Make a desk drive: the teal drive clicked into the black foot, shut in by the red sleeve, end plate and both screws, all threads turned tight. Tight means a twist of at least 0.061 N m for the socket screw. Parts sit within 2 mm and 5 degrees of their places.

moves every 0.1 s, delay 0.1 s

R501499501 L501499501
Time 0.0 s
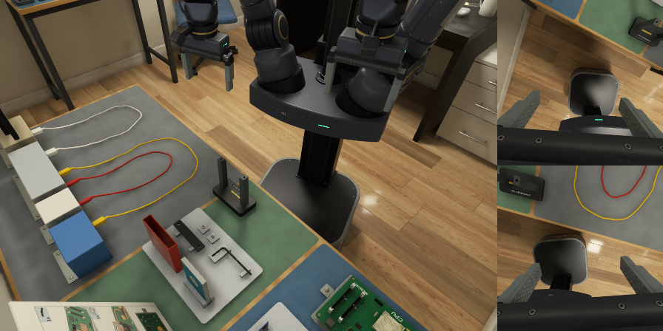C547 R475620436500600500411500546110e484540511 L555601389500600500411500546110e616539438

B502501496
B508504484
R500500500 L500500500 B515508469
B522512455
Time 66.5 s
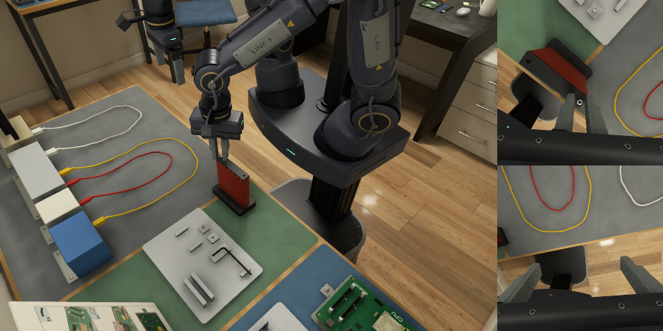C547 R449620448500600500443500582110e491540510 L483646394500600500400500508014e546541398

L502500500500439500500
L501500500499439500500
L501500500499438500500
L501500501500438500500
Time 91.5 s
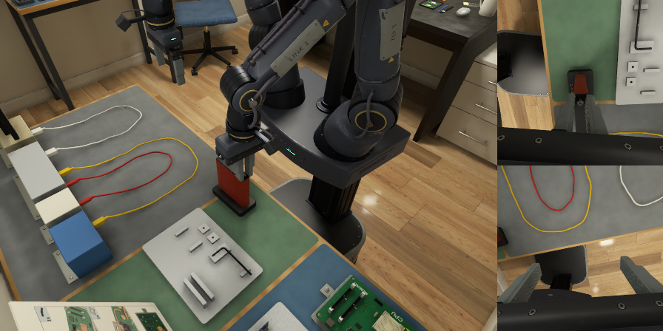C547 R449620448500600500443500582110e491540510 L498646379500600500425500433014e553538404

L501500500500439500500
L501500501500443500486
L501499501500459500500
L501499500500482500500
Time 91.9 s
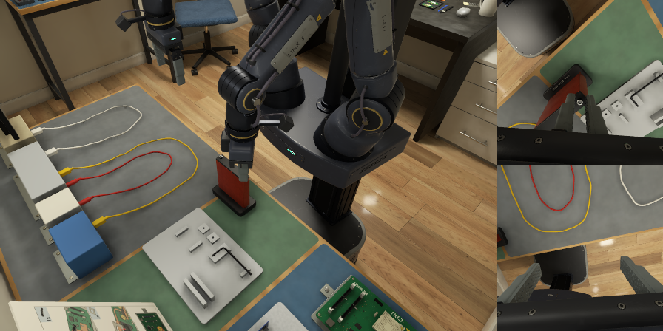C547 R449620448500600500443500582110e491540510 L498646379500600500503500400014e548539415

L501500500500516500500
L501500500500545500500
L501500500500559500500
L501500500500562500500
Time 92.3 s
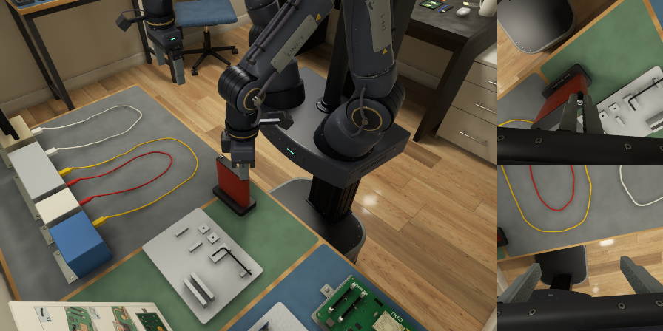C547 R449620448500600500443500582110e491540510 L498646379500600500490500401007e549538413

L501500500500561500500
L501500500500561501500
L501500500501561500500
L501500500501561500500
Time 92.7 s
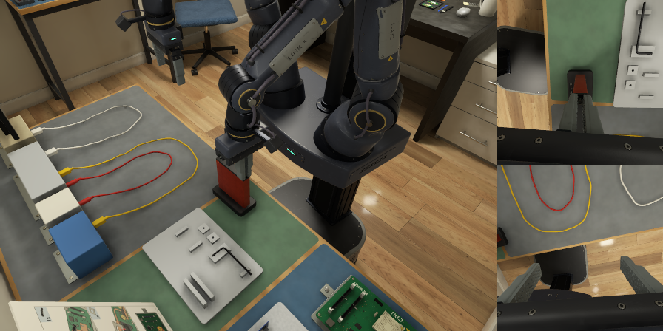C547 R449620448500600500443500582110e491540510 L498646379500600500416500446007e554537403

L501500500500561500500
L501500500500562500500
L501500500500562500500
L501500500500561500500
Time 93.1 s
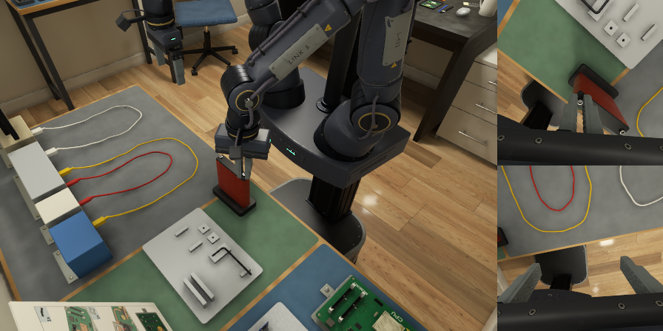C547 R449620448500600500443500582110e491540510 L498646379500600500405500532007e557538395

L501500500500561500500
L501500500500562500500
L501500500500562500500
L501500500500561500500
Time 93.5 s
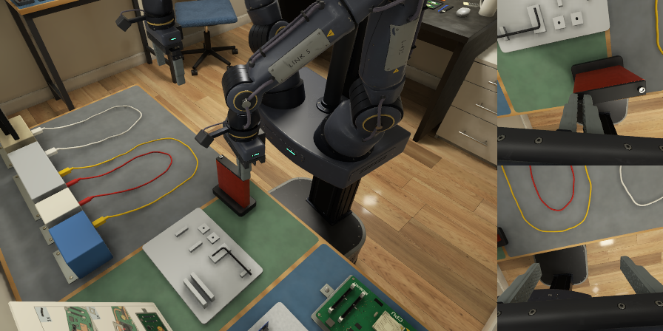C547 R449620448500600500443500582110e491540510 L498646379500600500466500594007e559539389

L501500500500562500500
L501500500500561500500
L501500500500561500500e501502493
L501500500500561500500
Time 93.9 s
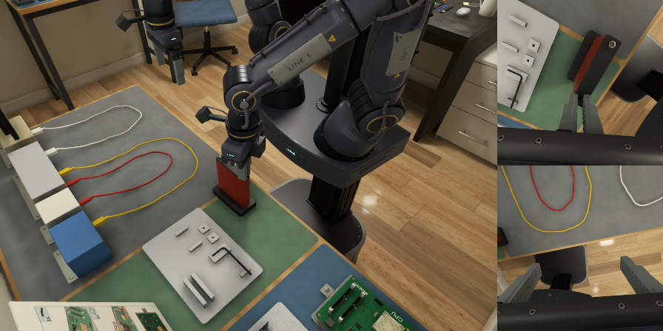C547 R449620448500600500443500582110e491540510 L498646379500600500552500586007e561540384

L501500500500563500500
L501499500500561500500
L501500500500561500500
L501500500500562500500
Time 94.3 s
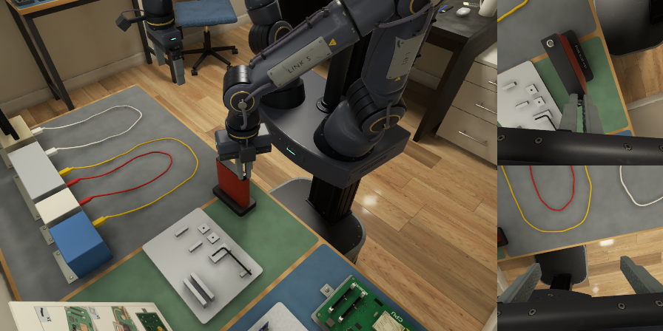C547 R449620448500600500443500582110e491540510 L498646379500600500599500514007e562541381

L501500500500562500500
L501500500500558500510
L501500500500541500507
L501500500500522500500
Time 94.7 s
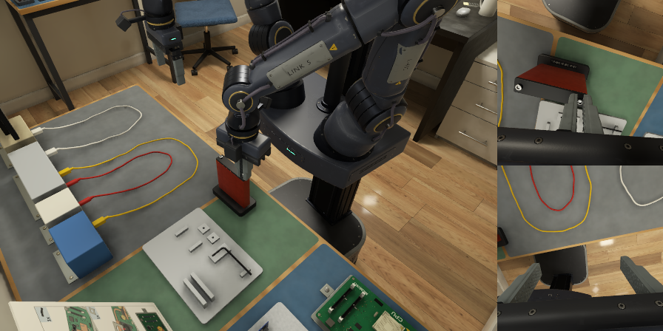C547 R449620448500600500443500582110e491540510 L498646379500600500574500433007e563543377

L501499500500509500500
L501500500500503500500
hold
hold
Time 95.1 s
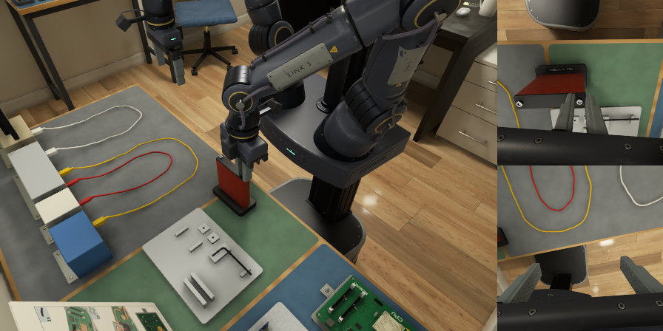C547 R449620448500600500443500582110e491540510 L498646378500600500559500419014e563543376

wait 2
L501500501500475500500
L501500501500450500500
L501500501500439500500
L501500500500439500500
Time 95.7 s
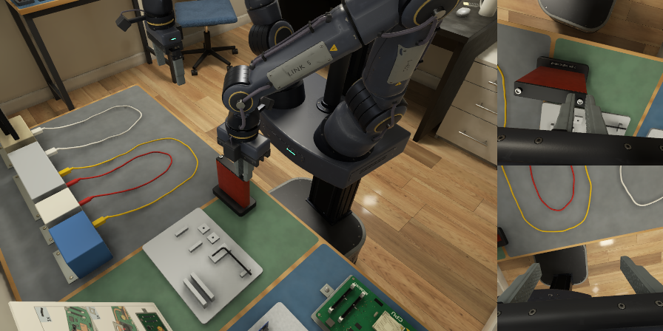C547 R449620448500600500443500582110e491540510 L498646379500600500583500444014e563543377

L501500500500438500500
L501500500500438500500e496496513
L501500500500439500500
L501500501500438500500
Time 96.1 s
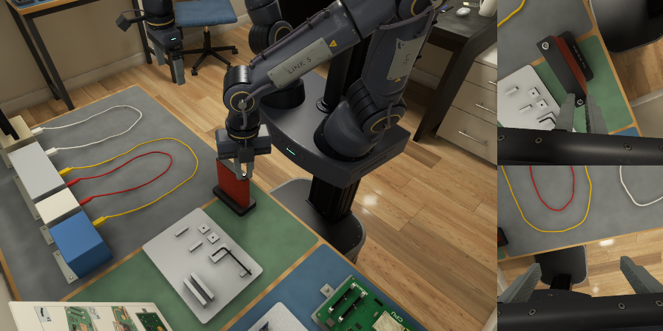C547 R449620448500600500443500582110e491540510 L498646378500600500596500528014e562541381

L501500501500439500500
L501500500500439500500
L500500501500439500500
L500500501500439500500
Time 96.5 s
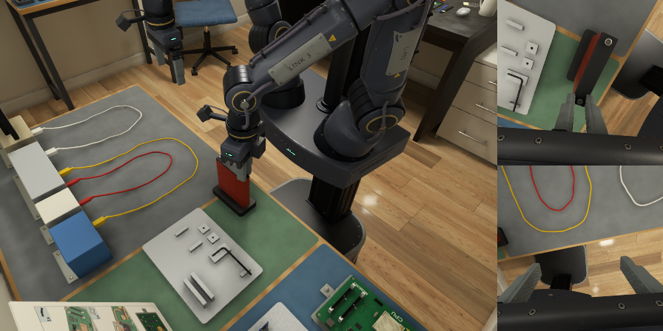C547 R449620448500600500443500582110e491540510 L498646378500600500537500593014e560540386

L500500500500438500500
L501500500500438500500
L501500500500439500500
L502500501500438500500
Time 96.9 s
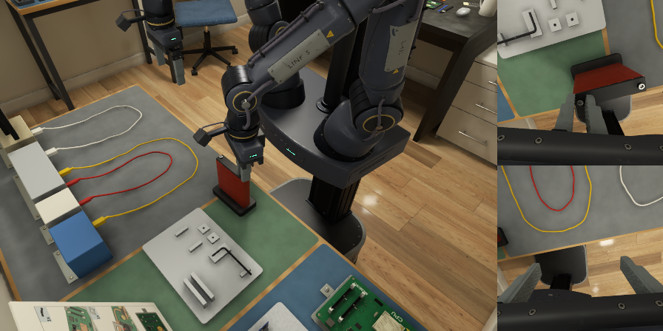C547 R449620448500600500443500582110e491540510 L498646378500600500452500588014e559539390

L502500501500438500500e494498517
L501500500500439500500
L500500500500438500500
L501500500500439500500
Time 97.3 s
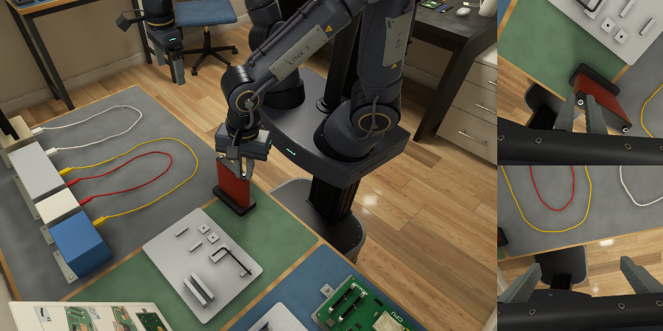C547 R449620448500600500443500582110e491540510 L498646379500600500401500517014e556538396

L501500500499439500500
L501500500499438500500
L501500500500438500500
L501500500500439500500
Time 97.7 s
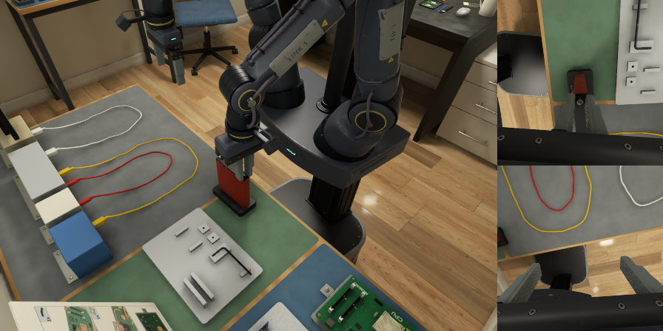C547 R449620448500600500443500582110e491540510 L498646379500600500425500434014e553538404

L501500500500439500500
L502500501500441500486
L502500500500460500500
L501500500500482500500
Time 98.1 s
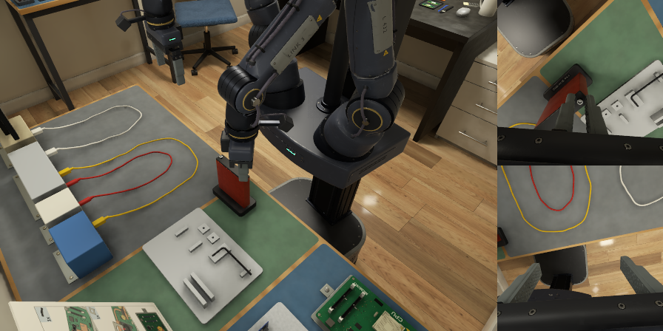C547 R449620448500600500443500582110e491540510 L498646379500600500503500400014e549539414

L501500501500516500500
L501500500500545500500
L501500500500558500500
L501500500500561500500
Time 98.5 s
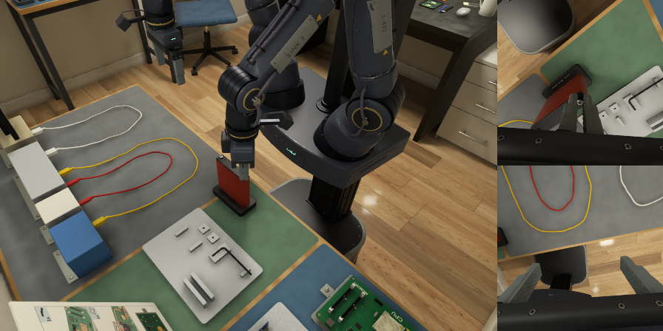C547 R449620448500600500443500582110e491540510 L498646379500600500489500401007e549538412

L501500500500562500500
L501500500500561500500
L501500500501561500500
L501500500501562500500
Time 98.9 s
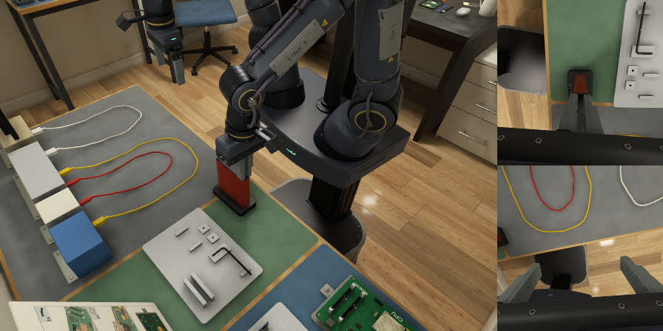C547 R449620448500600500443500582110e491540510 L498646379500600500416500446007e554538402

L501500500500562500500
L501500500500562500500
L501500500500562500500
L501500500500560500500
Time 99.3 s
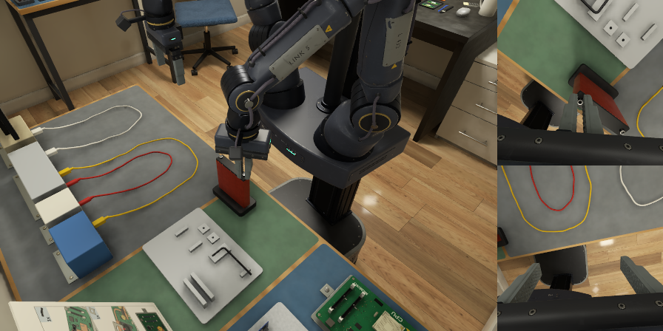C547 R449620448500600500443500582110e491540510 L498646379500600500405500533007e557538394

L501500500500560500500
L501500500500562500500
L501500500500562500500
L501500500500561500500e501502492
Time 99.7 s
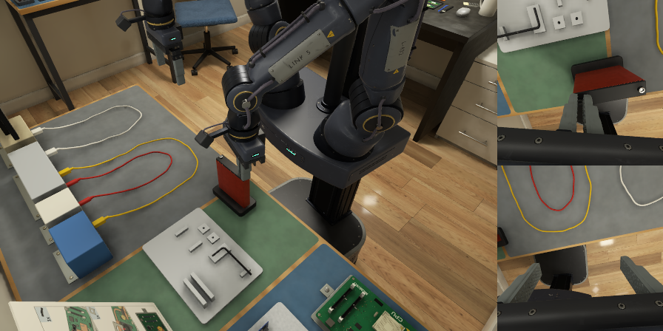C547 R449620448500600500443500582110e491540510 L498646379500600500465500594007e559539388

L501500500500561500500
L501500500500561500500
L501500500500563500500
L501500500500563500500
